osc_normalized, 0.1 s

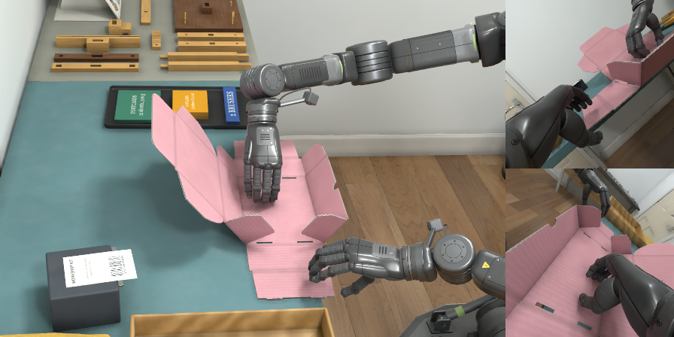R 614 -46 797, 0 0 -100, 5 100 1, 37, tips 16 23 123, 21 74 125, 4 76 125, -12 78 122, -27 80 109. L 542 239 799, 55 -18 -82, -78 25 -57, 58, tips 15 -11 125, 21 -84 125, 4 -83 125, -12 -84 121, -28 -86 109. Base. Camera 868 1265 1722, -14 -82 -55, -99 13 5

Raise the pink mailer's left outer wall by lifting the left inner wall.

[0.000, 0.000, 0.000, 0.000, 0.000, 0.000, 0.09, 0.000, 0.000, 0.000, 0.000, 0.000, 0.000, 0.000, 0.000, 0.000, 0.000, 0.000, 0.000, 0.000, 0.000, 0.000, 0.057, -0.003, 0.009, 0.000, 0.000, 0.000, -0.20, 0.000, 0.000, 0.000, 0.000, 0.000, 0.000, 0.000, 0.000, 0.000, 0.000, 0.000, 0.000, 0.000, 0.000, 0.000, 0.000, 0.000, 0.000]
